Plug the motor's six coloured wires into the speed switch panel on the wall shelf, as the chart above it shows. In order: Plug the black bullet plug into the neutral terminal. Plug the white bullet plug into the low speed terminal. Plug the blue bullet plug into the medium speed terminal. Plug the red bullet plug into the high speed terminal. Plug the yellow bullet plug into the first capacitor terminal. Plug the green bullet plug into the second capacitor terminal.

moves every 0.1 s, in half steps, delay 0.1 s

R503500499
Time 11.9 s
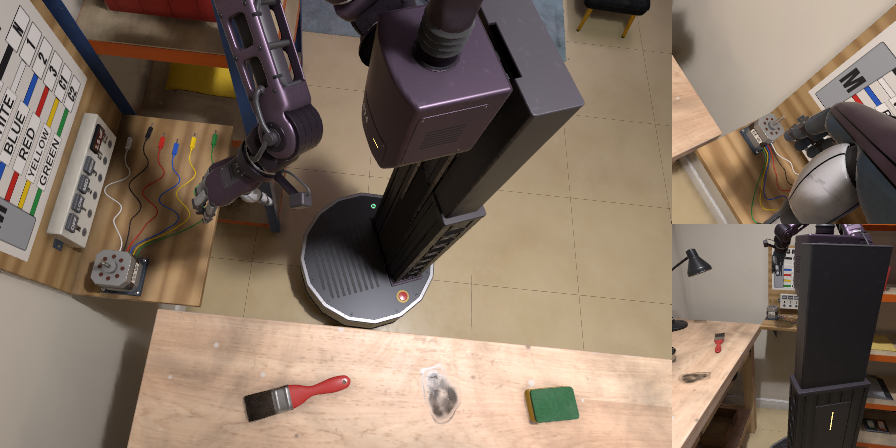C571 R471666314500600500404500473081t513490603i518589604m503590605r489590602l476588586e477589377

B500500502
B499501508
R501500498 B498502516
B497503524
B497504532
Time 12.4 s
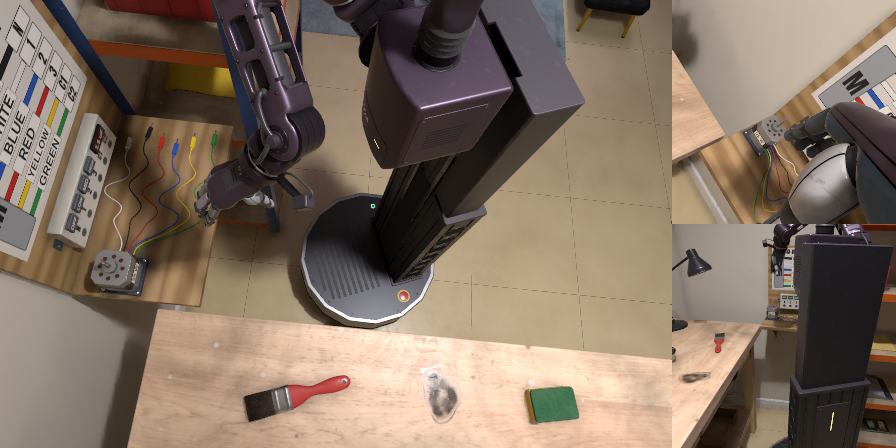C571 R473666312500600500404500471081t513490603i518589604m503590605r489590602l476588586e477589375

B496505541
B495506548
B493507555
B493507561
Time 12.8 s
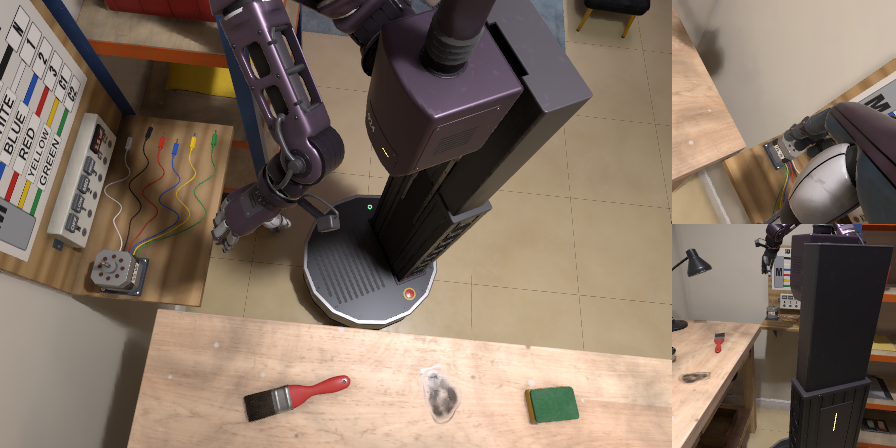C571 R481666301500600500408500461081t513490603i518589604m503590605r489590602l476588586e478589365

B492508567
B492509571
B491509576
B491509580
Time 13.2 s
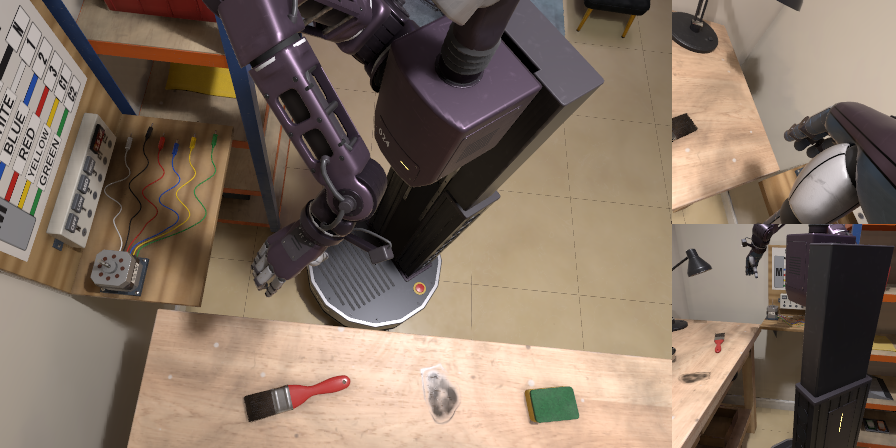C571 R500666284500600500418500442081t513490603i518589604m503590605r489590602l476588586e485589344

B490510584
B490510586
B490510586
B490510589
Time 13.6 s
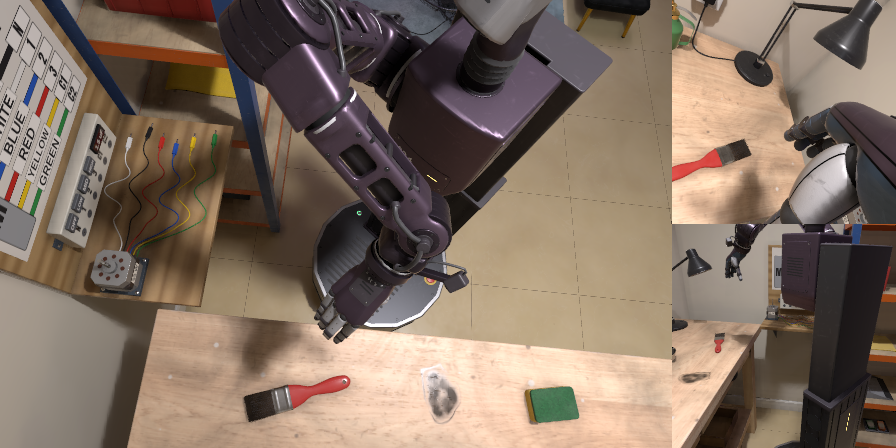C571 R526666271500600500435500424081t513490603i518589604m503590605r489590602l476588586e497589324

B490511587
B490510587
B490510584
B490510582
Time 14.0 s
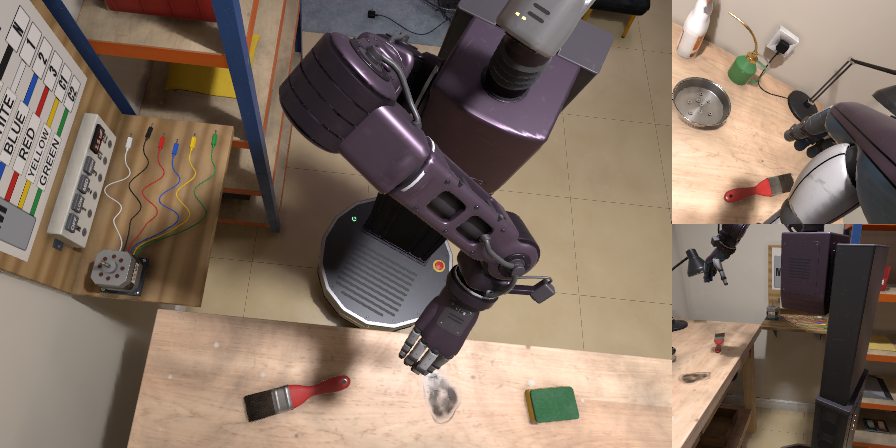C571 R551666264500600500453500412081t513490603i518589604m503590605r489590602l476588586e509589312

B491510579
B492509576
B492508570
B492508565
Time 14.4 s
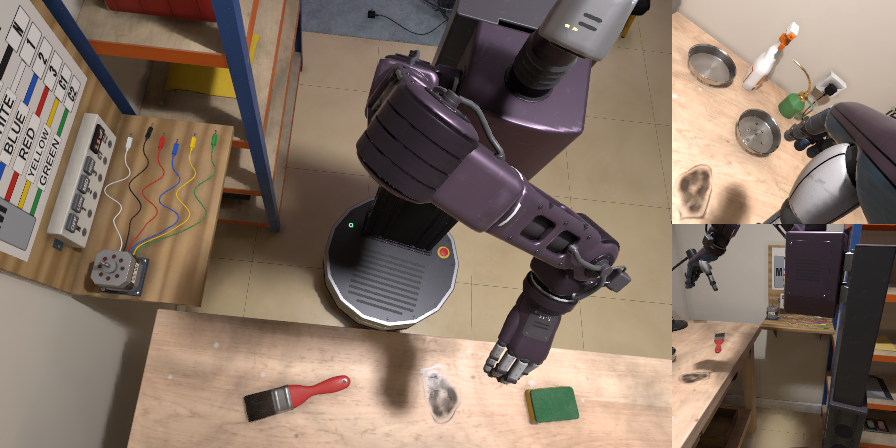C571 R581666263500600500477500403081t513490603i518589604m503590605r489590602l476588586e530589298

B493507560
B494506554
B495505545
B496505538
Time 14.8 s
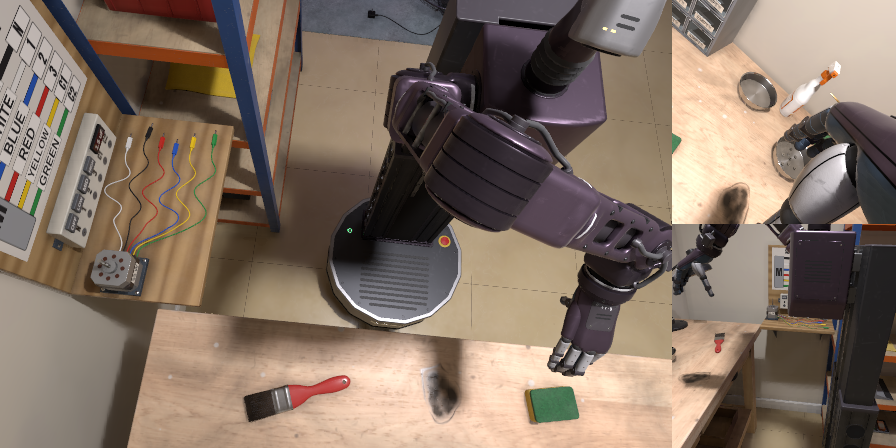C571 R599666267500600500491500400081t513490603i518589604m503590605r489590602l476588586e541589294

B497504530
B498503523
B498502514
B499501506
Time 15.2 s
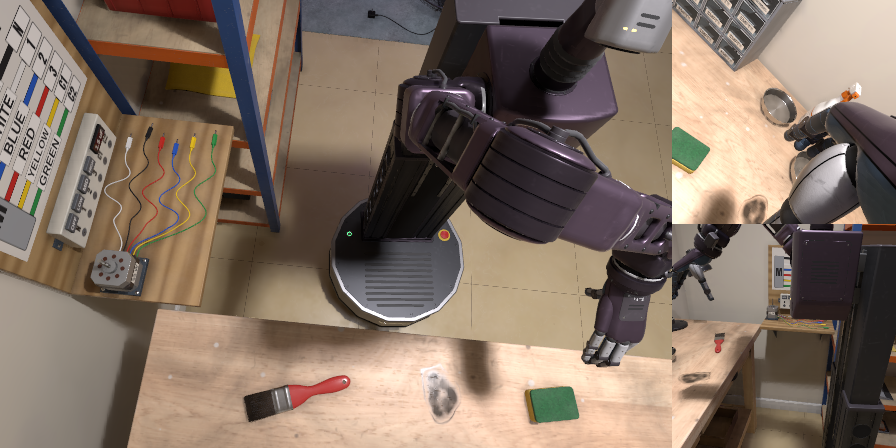C571 R610666270500600500501500400081t513490603i518589604m503590605r489590602l476588586e549589292

hold
hold
hold
hold
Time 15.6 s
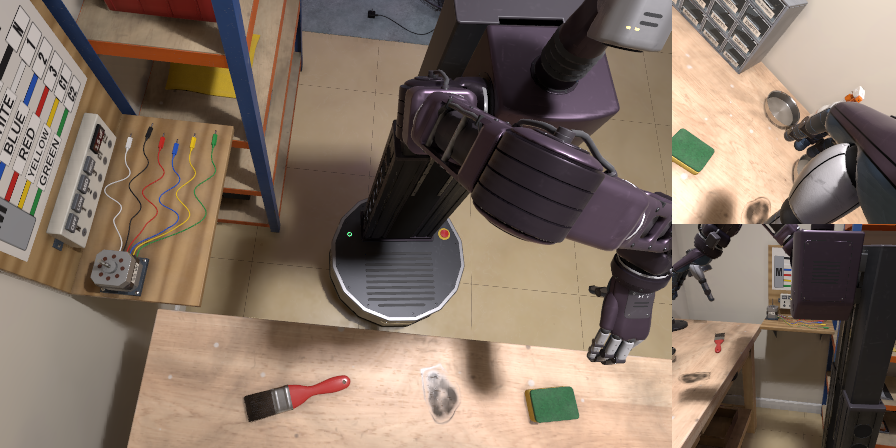C571 R611666270500600500502500400081t513490603i518589604m503590605r489590602l476588586e550589291

hold
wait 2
R501502503503500499500
R502504505506498496500
R503504508512496494500e478518481
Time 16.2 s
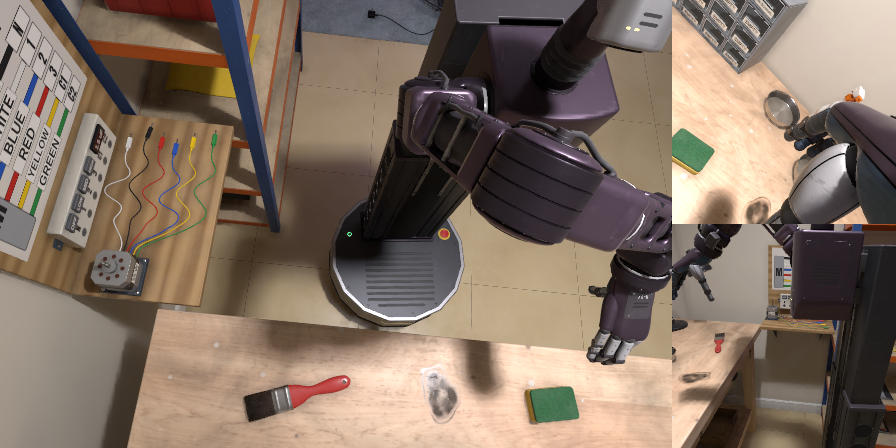C571 R611666270500600501502501400081t513490603i518589604m503590605r489590602l476588586e550589291

R502506510514496493500e471526473
R499506511518494491500e464534469
R497508512520494490500e458538467
R497508512524494487500e452546466
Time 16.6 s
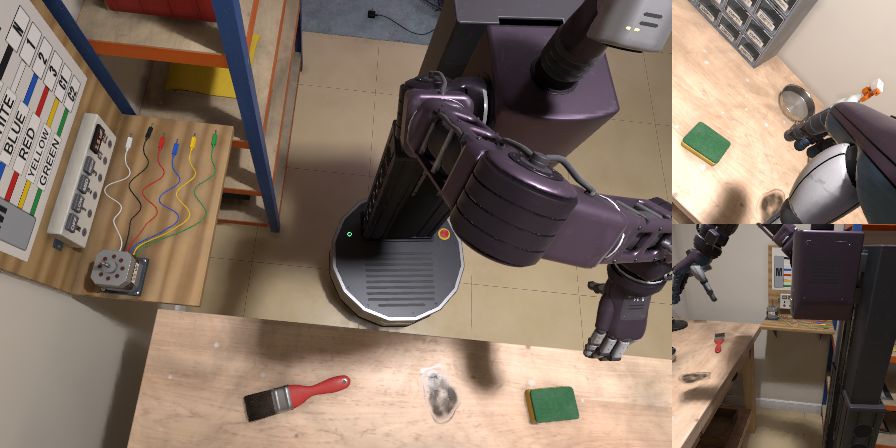C571 R611667273506599512506512401081t513490603i518589604m503590605r489590602l476588586e543596285

R493508510527494486500e446556464
R489508508527492484500e439566465
R483508508529492481500e433576468
R480512506530494479500e427586472
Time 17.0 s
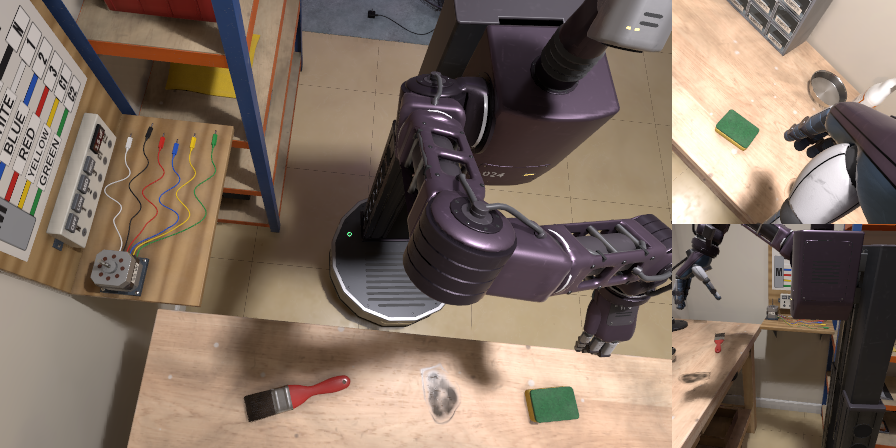C571 R609669275515594530513528405081t513490603i518589604m503590605r489590602l476588586e531609278

R473512501531494477500e425592480
R464516496531496477500e419602488
R454518494530498474500e415606502
R444526491527500475500e408608516
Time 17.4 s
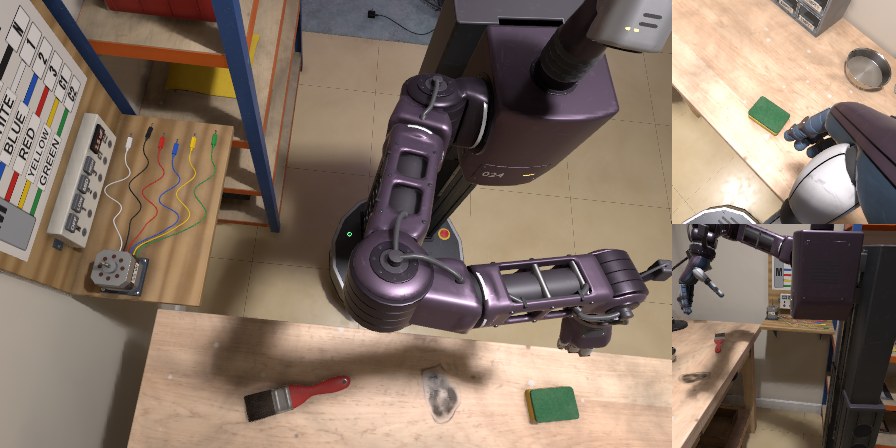C571 R604671275526584548521543412081t513490603i518589604m503590605r489590602l476588586e519623275

R434532491527502475500e412608531
R425538491526506477500
R414544495524508478500e409602565
R405550499520510481500e414594579
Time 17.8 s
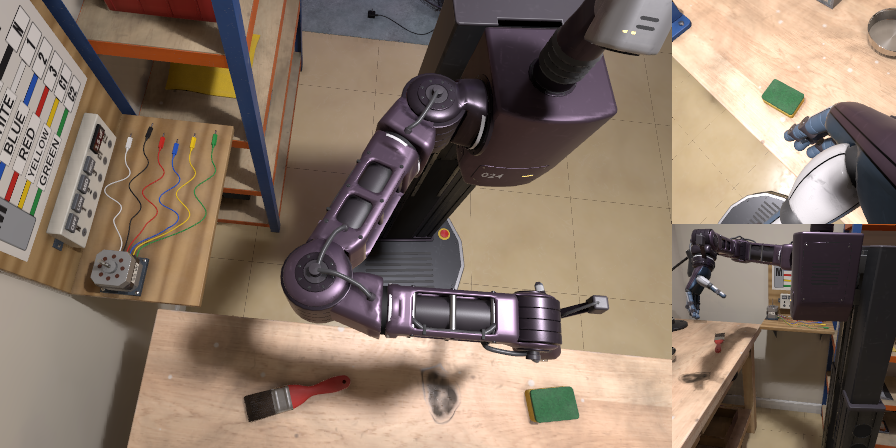C571 R589677273542566563529556422081t513490603i518589604m503590605r489590602l476588586e497648284

R393560507518512486500e414584597
R386564517516514490500e421560606
R379564527515514496500e426538615
R375562540513512502500e432514620
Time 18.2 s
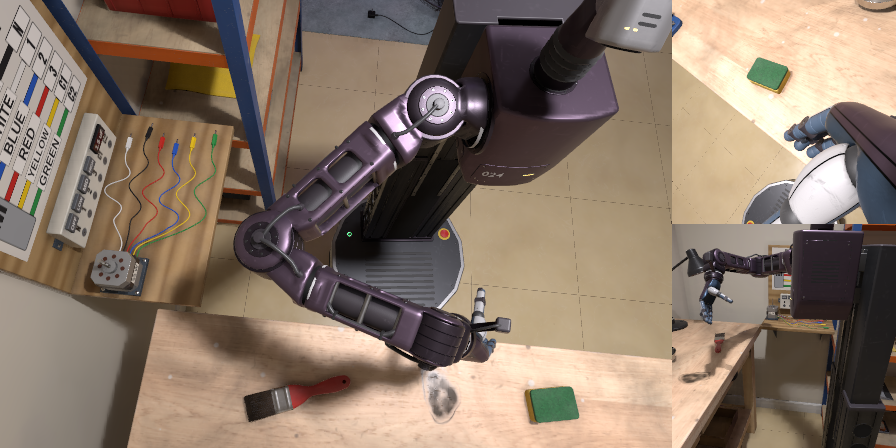C571 R570687274553554565528561426081t513490603i518589604m503590605r489590602l476588586e484660300

R372556550510508507500e442492618
R372548561510506511500e449468617
R375536567509502518500e459444605
R379524573509496522500e472424593
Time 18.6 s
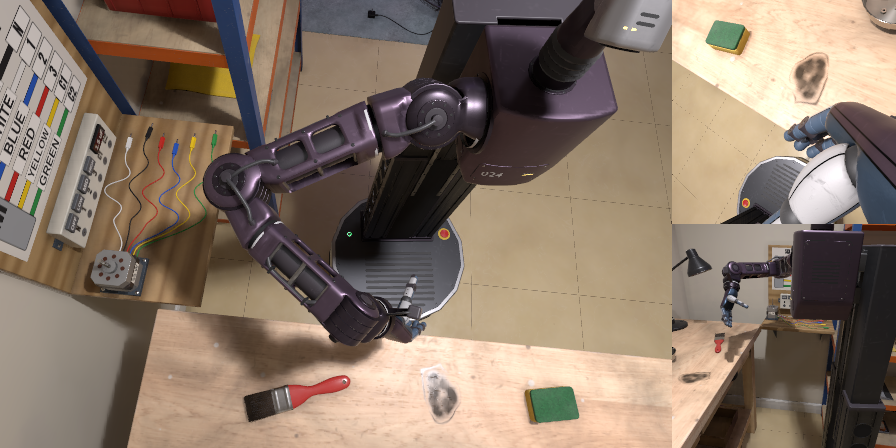C571 R541699285555551566520568430081t513490603i518589604m503590605r489590602l476588586e470656329

R387512575510490525500
R395498572513484528500
R404488567514480531500e503390530
R408484563517478535500e515376510
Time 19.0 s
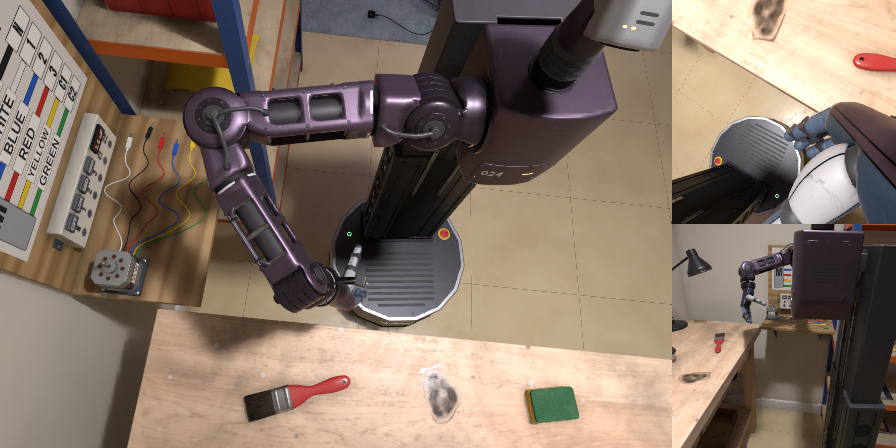C571 R521701298544554572513575435081t513490603i518589604m503590605r489590602l476588586e467642339

R398490562522480546500e528372482
R361510565526500572500e537382478
R329530567519524591500e534412485
R321534575507540594500e524446500
